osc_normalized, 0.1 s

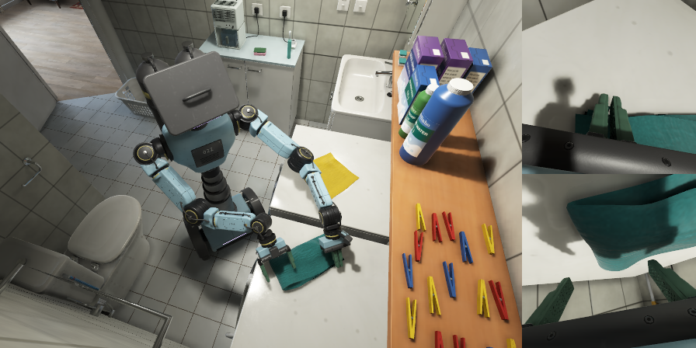R 660 51 910, 78 -2 -62, 3 100 0, 105. L 742 277 896, 69 -14 -71, -18 -98 2, 5. Camera 901 -129 1975, -53 26 -81, 47 88 -3

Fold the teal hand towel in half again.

[0.000, 0.000, 0.000, 0.000, 0.000, 0.000, -0.91, 0.006, 0.000, -0.012, 0.014, 0.001, 0.000, 0.87]
